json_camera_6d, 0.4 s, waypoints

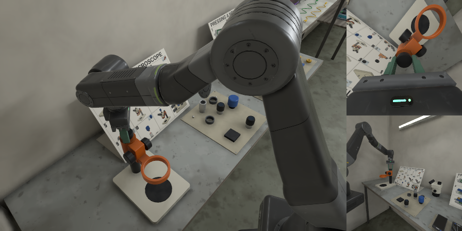R -146 55 721, 3 70 72, 10 71 -70, 41. Base. Camera 1564, -3 -70 -72
{"arm": {"position": [-0.146, 0.055, 0.721], "rotation": [0.995, -0.089, 0.051, 0.099, 0.711, -0.697], "gripper": 0.041}, "base": [0.000, 0.000, 0.000]}

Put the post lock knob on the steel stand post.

{"arm": {"position": [-0.146, 0.057, 0.722], "rotation": [0.978, 0.129, -0.162, -0.206, 0.705, -0.678], "gripper": 0.031}, "base": [0.000, 0.000, 0.000]}
